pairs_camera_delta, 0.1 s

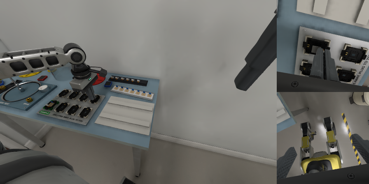R 184 0 110, 0 74 67, 91 29 -31, 110. L -222 23 512, 0 74 67, -24 65 -72, 2. Base. Head 25 42. Camera 408, 0 -74 -67

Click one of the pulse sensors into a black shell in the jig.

R: position x=+0 y=+0 z=+0 | L: position x=+0 y=+2 z=+3 grip=-2 | base forward=+0 left=+0 turn_left=+0.0
